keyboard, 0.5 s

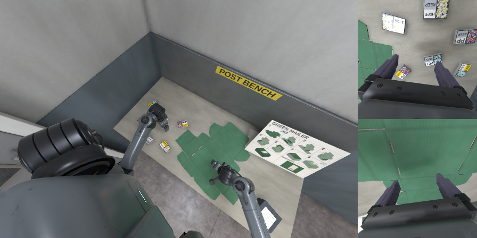R 268 853 28, 14 96 24, -77 -4 63, 94. L -117 785 300, 0 100 0, -65 0 76, 94. Base. Camera 941, 0 92 40, 100 0 0

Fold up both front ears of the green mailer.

R> d34 f13 s120 k11 e7 j8
